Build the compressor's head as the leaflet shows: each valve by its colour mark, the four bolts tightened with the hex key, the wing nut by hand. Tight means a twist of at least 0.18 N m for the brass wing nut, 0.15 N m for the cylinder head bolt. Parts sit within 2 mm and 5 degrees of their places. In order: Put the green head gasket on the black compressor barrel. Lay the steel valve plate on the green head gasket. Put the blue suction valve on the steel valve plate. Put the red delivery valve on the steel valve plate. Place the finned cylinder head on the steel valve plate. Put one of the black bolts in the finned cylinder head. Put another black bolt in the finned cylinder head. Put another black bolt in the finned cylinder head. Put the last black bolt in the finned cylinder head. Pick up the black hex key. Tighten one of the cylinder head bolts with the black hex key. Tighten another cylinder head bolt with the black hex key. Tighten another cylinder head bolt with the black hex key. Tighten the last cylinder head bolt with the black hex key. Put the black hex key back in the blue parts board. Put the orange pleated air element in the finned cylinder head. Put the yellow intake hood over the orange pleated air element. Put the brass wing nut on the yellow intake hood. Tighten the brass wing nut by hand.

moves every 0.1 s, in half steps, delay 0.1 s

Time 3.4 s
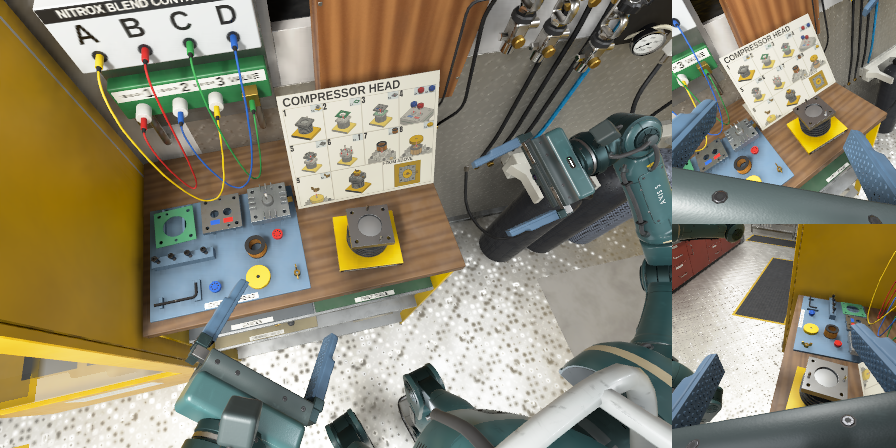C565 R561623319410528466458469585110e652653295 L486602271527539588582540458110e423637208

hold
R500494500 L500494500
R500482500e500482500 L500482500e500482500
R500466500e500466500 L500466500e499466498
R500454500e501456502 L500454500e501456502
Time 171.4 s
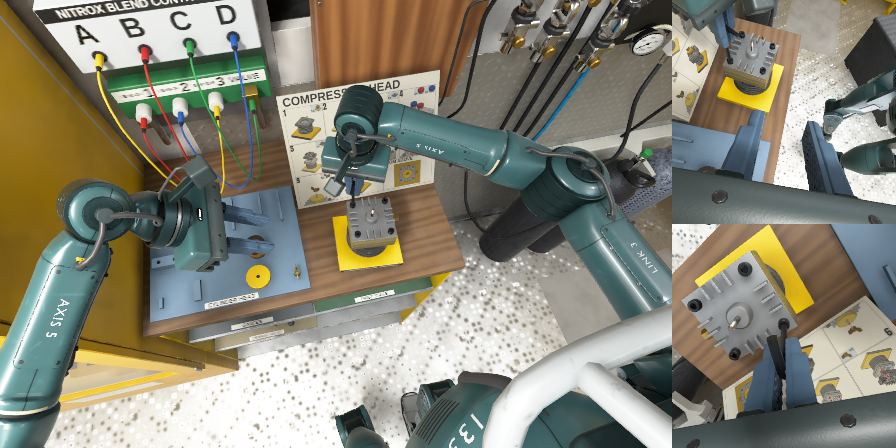C565 R509654340501600501401501511005e579605315 L474621303569570518524501403034e417606225

R500500500500394500500
R500500500500400500500
R500500500500438500500
hold
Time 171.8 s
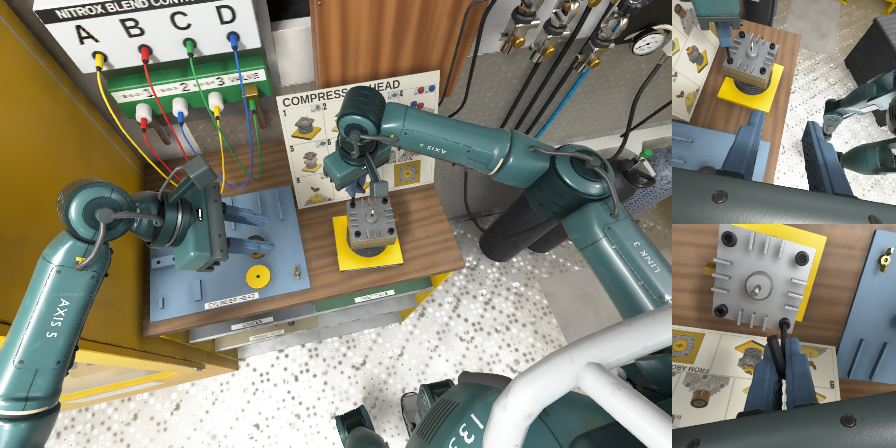C565 R509654340500600502422501437005e580605315 L474621303569570518524501403034e417606225

R500500500500496500500
hold
hold
hold
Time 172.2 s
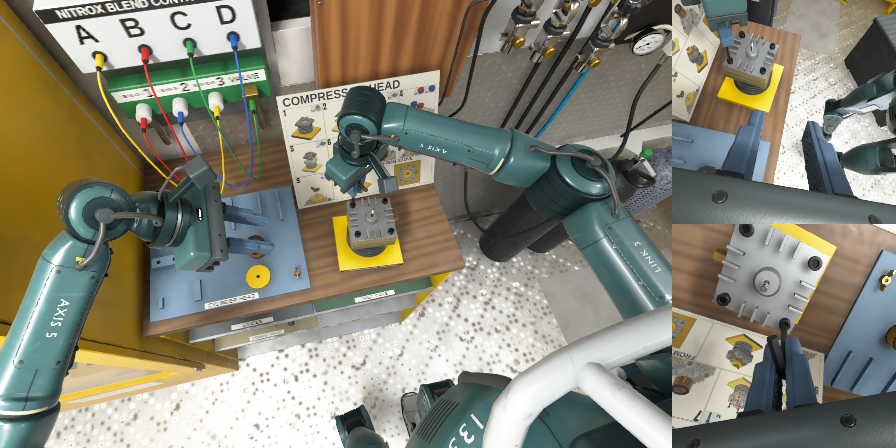C565 R509654340500600502429501430005e580605315 L474621303569570518524501403034e417606225

hold
R499502498
R499504498
R500508500
R500508500
R500502500500508500500
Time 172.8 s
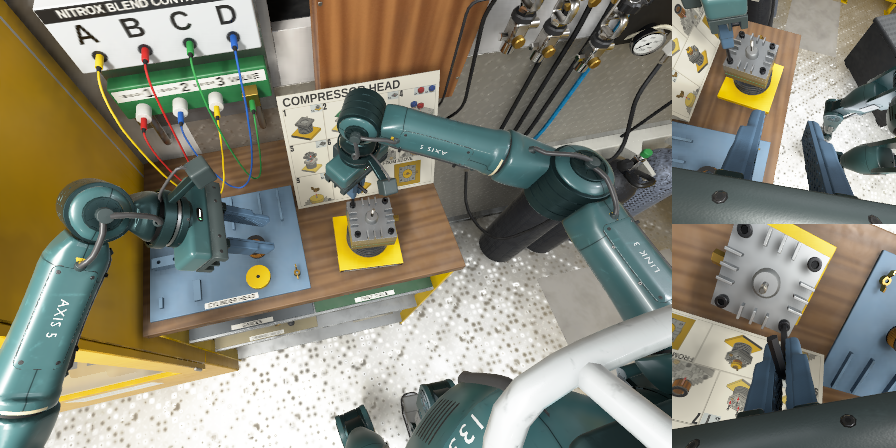C565 R509655340500600502429501430005e580605315 L474621303569570518524501403034e417606225

R500500500500546500500
R500500500500586500500
R500500500500602500500
R500500500500606500500
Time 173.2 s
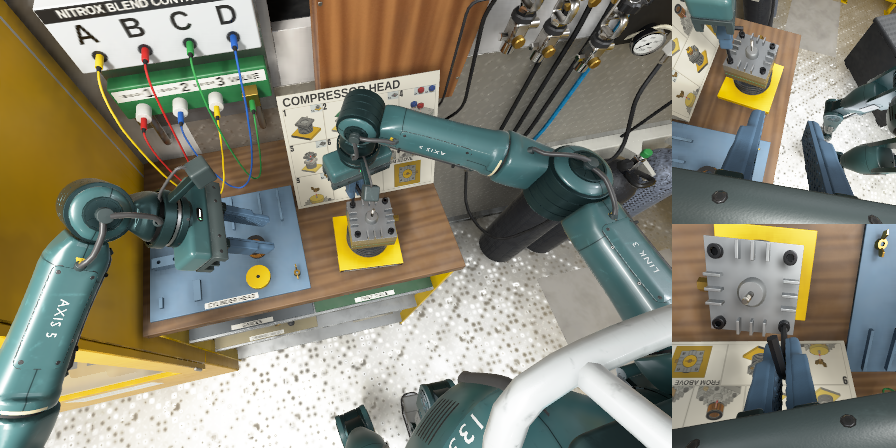C565 R509655340500600501406501467005e580605315 L474621303569570518524501403034e417606225

R500500500500606500500
R500500500499606498500
R500500500499606498500
R500500500502606499500
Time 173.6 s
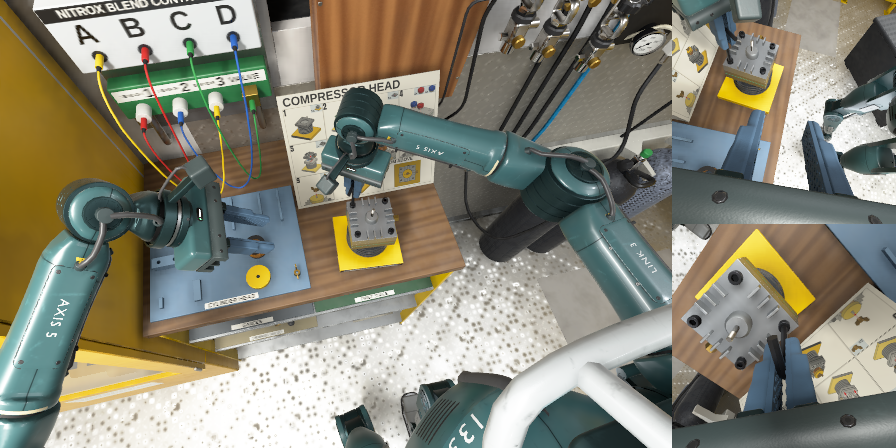C565 R509655340501600501411501546005e579606315 L474621303569570518524501403034e417606225

R500500500502604499500
R500500500500606500500e496508500
R498500501500606500500
R498500501499606498500
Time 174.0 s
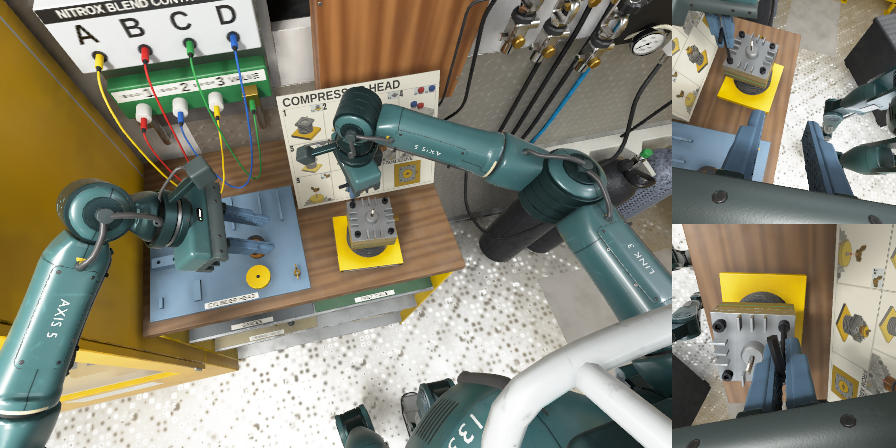C565 R509655340501600500472500596005e578606314 L474621303569570518524501403034e417607225

R500500500500606500500
R500500500500606500500
R500500500500606500500
R500500500500606500500
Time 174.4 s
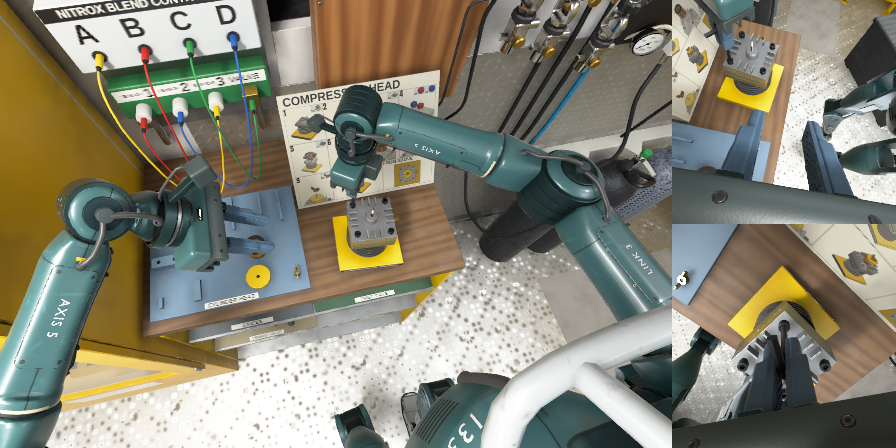C565 R509655340501600499550501586005e578607314 L474620303569570518524501403034e417607225

R500500500500606500500
R500500500500604500500
R500500500500604500500
R500500500500608500500e504510500
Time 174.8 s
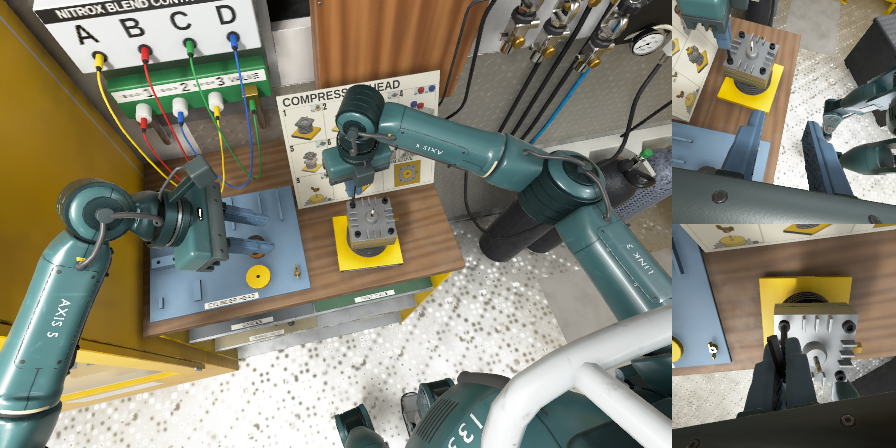C565 R509655340500600499597501524005e579607314 L474621303569570518524501403034e417607225

R500500500500458500500
hold
hold
hold
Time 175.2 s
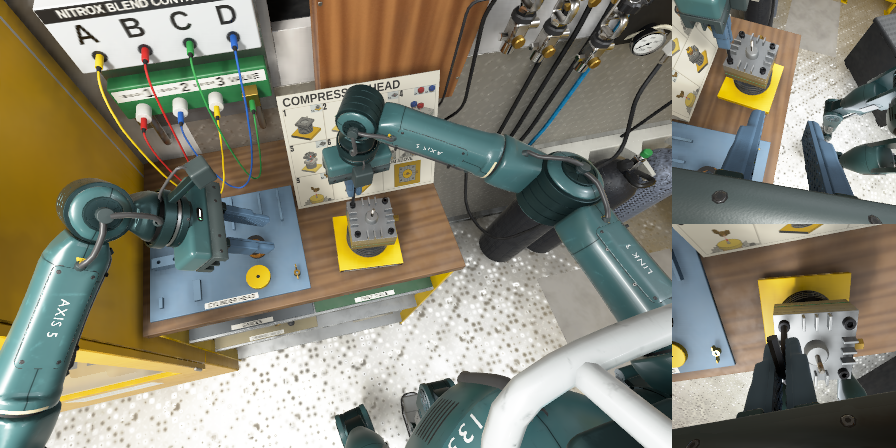C565 R509655340500600499595500531005e579608314 L474621303569570518524501403034e417607225

hold
hold
R500500500500538500500
R500500500500576500500
R500500500500588500500
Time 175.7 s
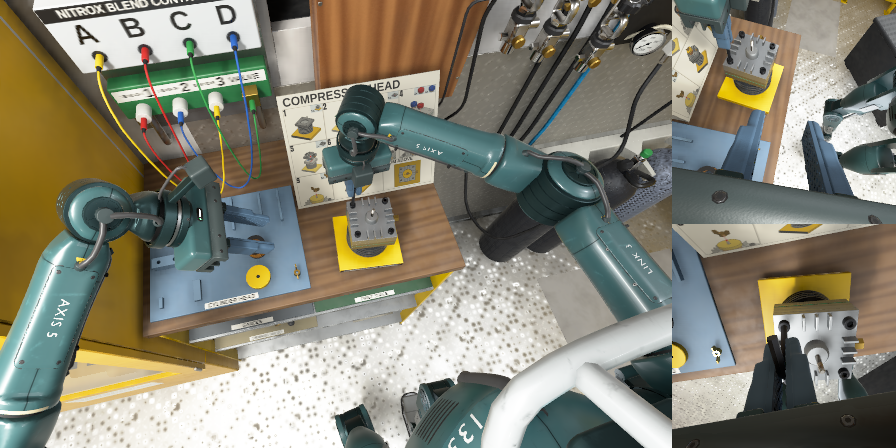C565 R509655340500600499598500520005e579608314 L474621303569570518524501403034e417607225

R500500500500590500500
R500500500500590500500
R500500500500590500500
R500500500500588500500
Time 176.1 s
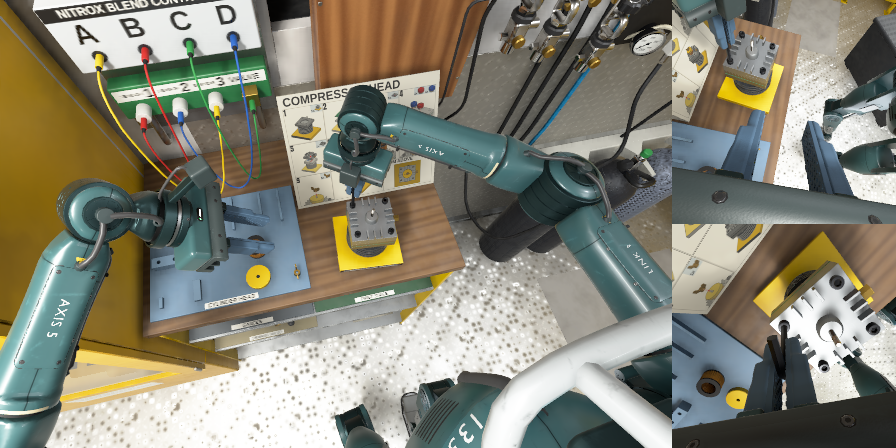C565 R509655340499600499589500454005e580609315 L474621303569570518524501403034e417607225

R500500500500588500500
R500500500500588500500
R500500500500584500500
R500500500500552500500
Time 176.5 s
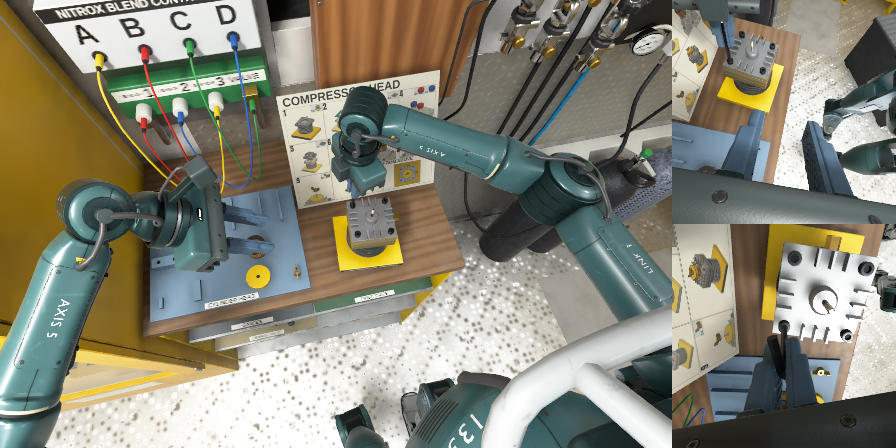C565 R509655340499600500540500408005e580609315 L474621303569570518524501403034e417607225

hold
hold
hold
R500494500
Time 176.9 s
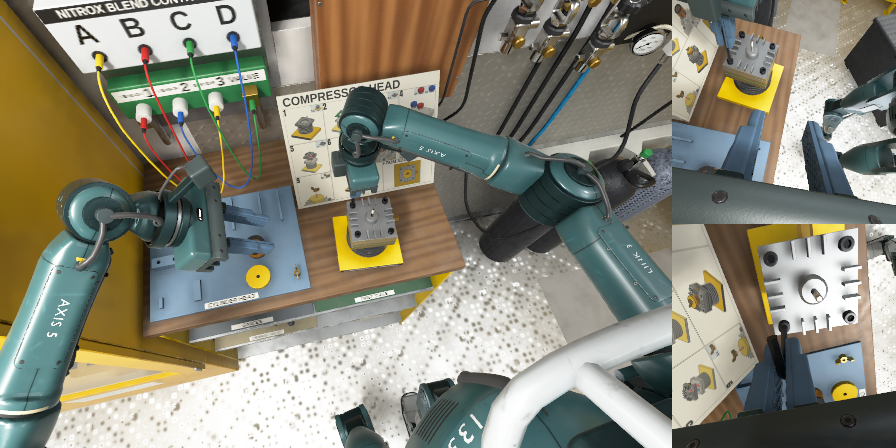C565 R509655340498600500518500402005e580610315 L474621303569570518524501403034e417607225

R500488500502494499500
R501488502500456500500
R501496502500414500500
R500500500500396500500
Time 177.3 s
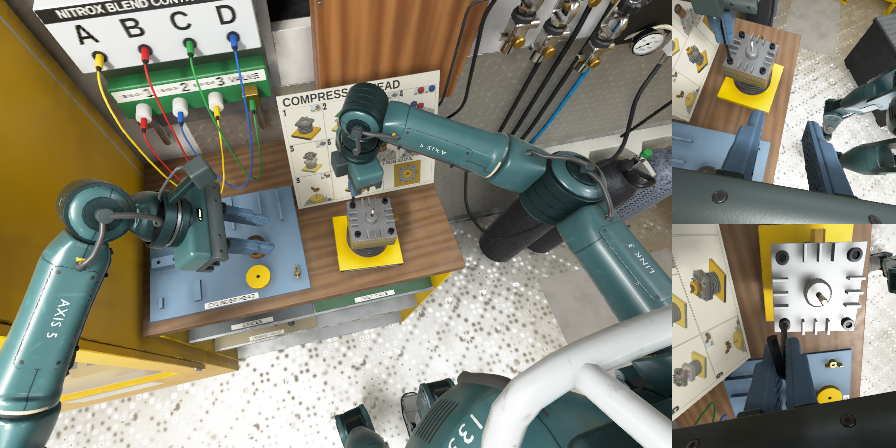C565 R509654341499600500541500409005e580609315 L474621303569570518524501403034e417607225

R497500499500394500500
R498500501500394500500
R498500501500394500500
R500500500499394503500
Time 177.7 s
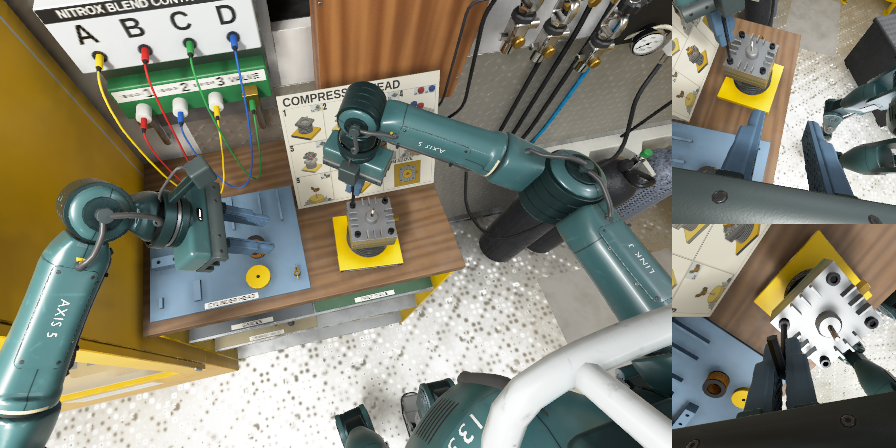C565 R509654341500600499594500466005e579607315 L474621303569570518524501403034e417607225

R500500500499392503500
R500500500500394500500
R497500499500394500500
R497500499500394500500
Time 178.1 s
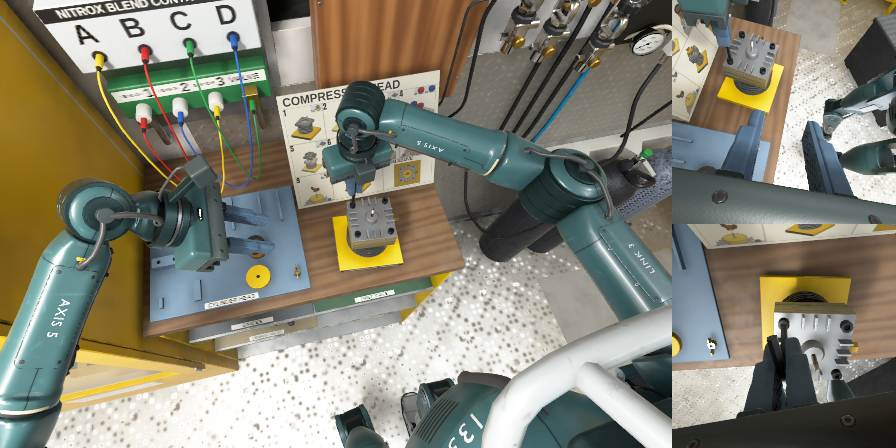C565 R509654340500600498589500545005e579607314 L474621303569570518524501403034e417607225

R499500498501392502500
R499500498501392502500
R500500500500394500500
R500500500500394500500
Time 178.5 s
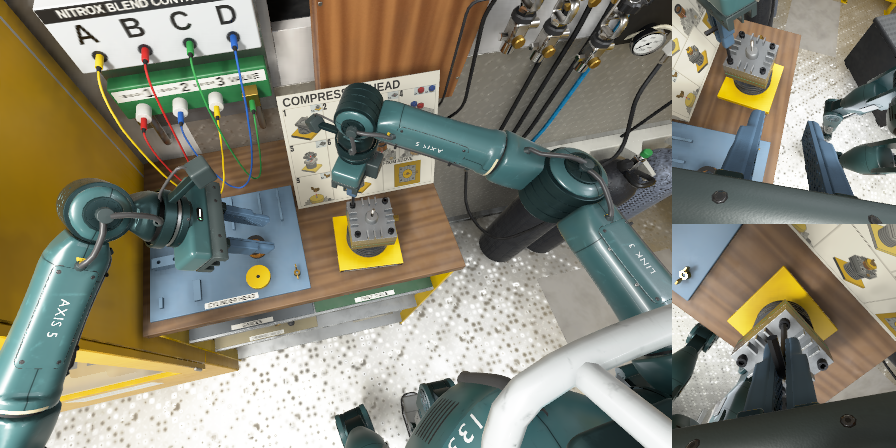C565 R509654340501600499527500596005e578606314 L474621303569570518524501403034e417607225

R501500497500394500500
R502500499500394500500
R502500499500394500500
R502500499500394500500
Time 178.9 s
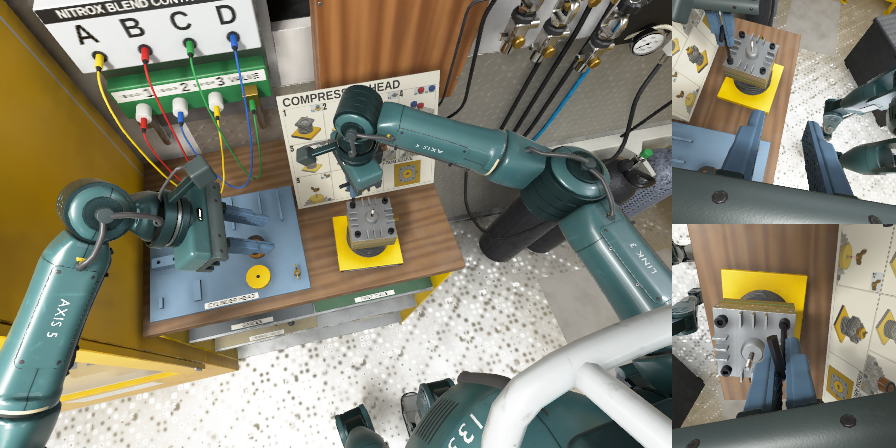C565 R509654340501600501449500586005e579605314 L474621303569570518524501403034e417607225

R500500500500394500500
R500500500498394501500
R500500500500394500500
R503500501500394500500
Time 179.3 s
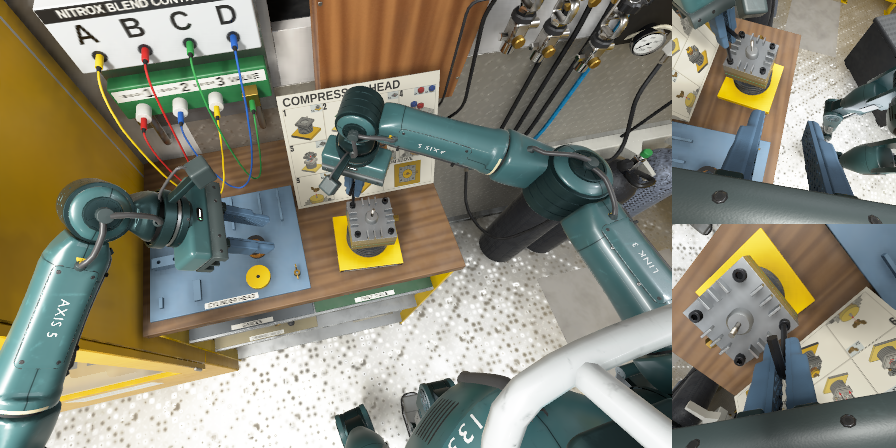C565 R509654340500600501403500522005e579605315 L474621303569570518524501403034e417607225

R503500501500392500500
R500500500500392500500
R500500500500402500500
R500500500500438500500
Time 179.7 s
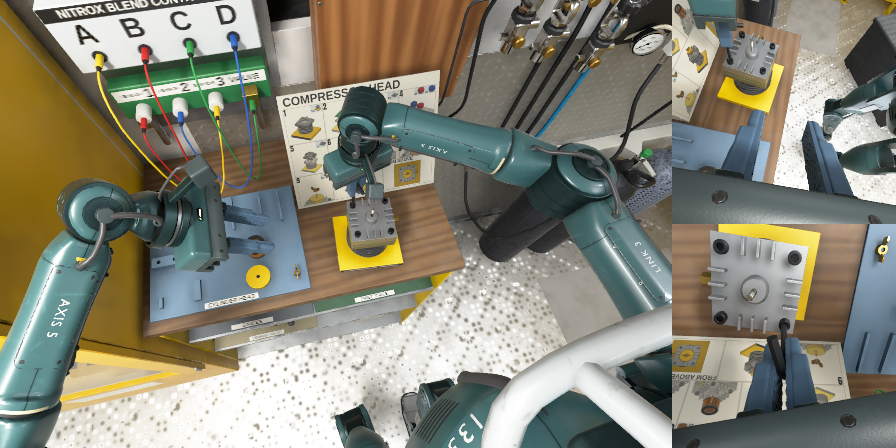C565 R509654340499600502417500445005e581604315 L474621303569570518524501403034e417607225

hold
hold
hold
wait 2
R500504500
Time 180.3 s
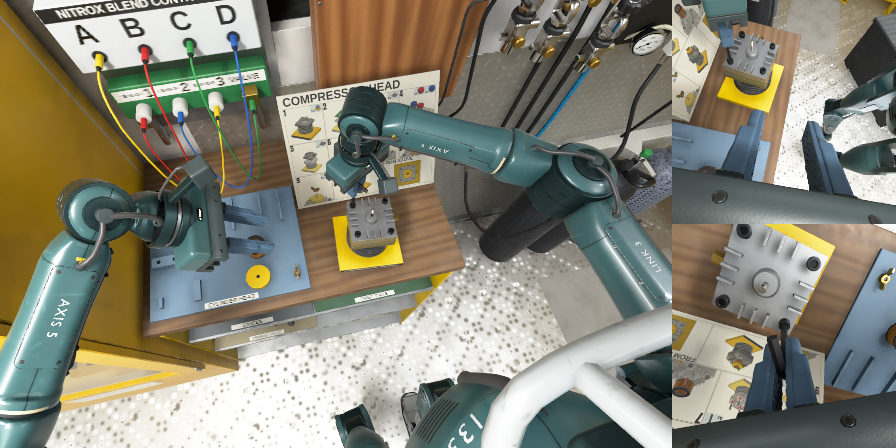C565 R509654340499600501428500431005e581604315 L474621303569570518524501403034e417607225

R500508500
R500508500
hold
R500500500500522500500
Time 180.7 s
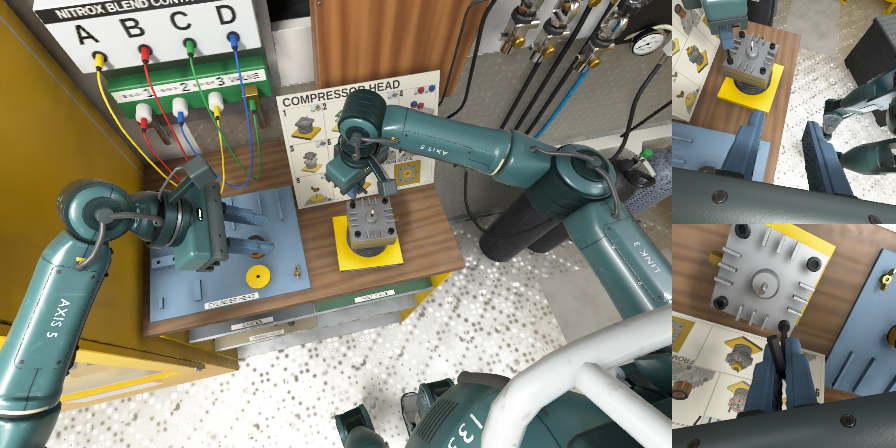C565 R509655340499600501428500431005e581605315 L474621303569570518524501403034e417607225

R500500500500562500500
R500500500499590498500
R500500500499600498500e495510498
R499500498500600500500
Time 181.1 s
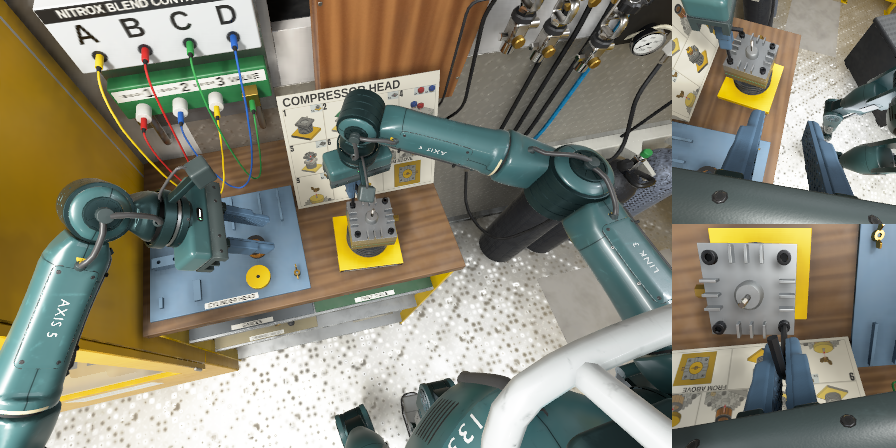C565 R509655340500600501403500475005e580605315 L474621303569570518524501403034e417607225

R499500498500598500500
R500500500500584500500
R500500500500556500500
R500500500500536500500
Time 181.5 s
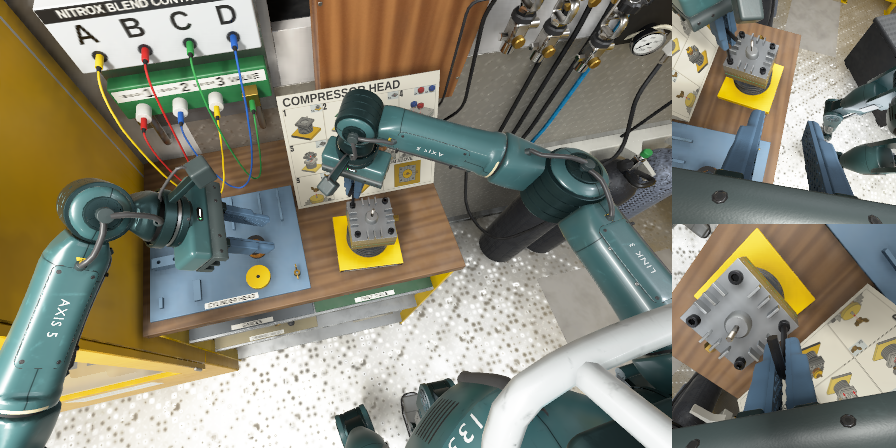C565 R509655340501600501408500540005e579606315 L474621303569570518524501403034e417607225

R499500498499528498500
R499500498499528498500
R500500500500528500500
R500500500500528500500
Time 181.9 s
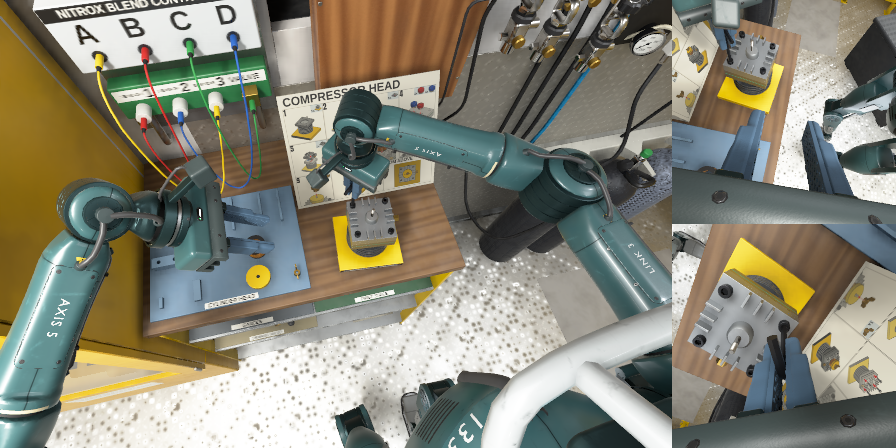C565 R509655340502600501420500560005e579606314 L474621303569570518524501403034e417607225

R500500500500528500500
R500500500500528500500
R500500500498528501500
R500500500498526501500
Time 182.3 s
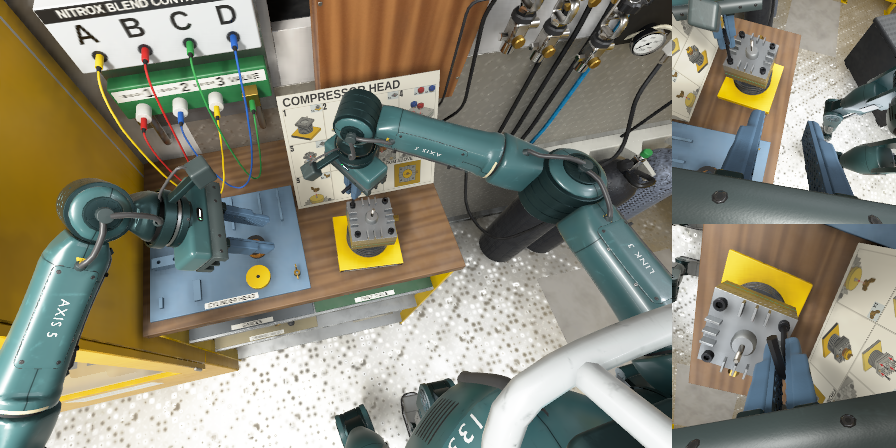C565 R509655340501600501434500575005e579606314 L474621303569570518524501403034e417607225

R500500500500518500500
R499500498500512500500
R500500500499510498500
R500500500497510499500
